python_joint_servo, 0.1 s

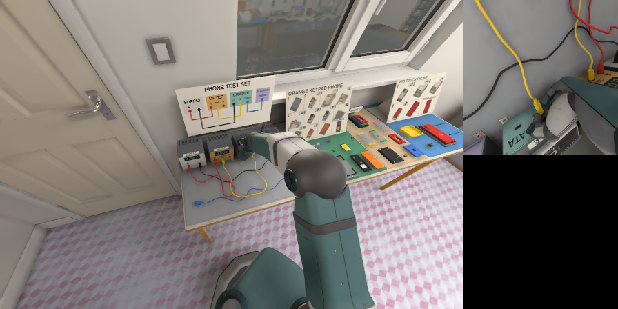R joints -58 45 87 22 -114, 438 537 26, 77 19 -61, -63 36 -68, 14, tips 18 27 107, 17 67 108, 6 44 67. Torso joints 473. Base. Head 46 52. Camera -8 227 696, 43 44 -79, 72 -70 0
arm.servo_j([-1.013, 0.785, 1.523, 0.382, -1.991])
arm.gripper.move(0.014)
arm.move_thumb(0.018, 0.027, 0.107)
arm.move_index(0.017, 0.067, 0.108)
arm.move_middle(0.006, 0.044, 0.067)
torso.move(0.473)
base.move(0.000, 0.000, 0.000)
head.move(0.802, 0.909)

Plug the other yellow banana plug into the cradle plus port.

arm.servo_j([-1.015, 0.777, 1.532, 0.381, -1.989])
arm.gripper.move(0.012)
arm.move_thumb(0.018, 0.028, 0.106)
arm.move_index(0.018, 0.067, 0.108)
arm.move_middle(0.006, 0.044, 0.075)
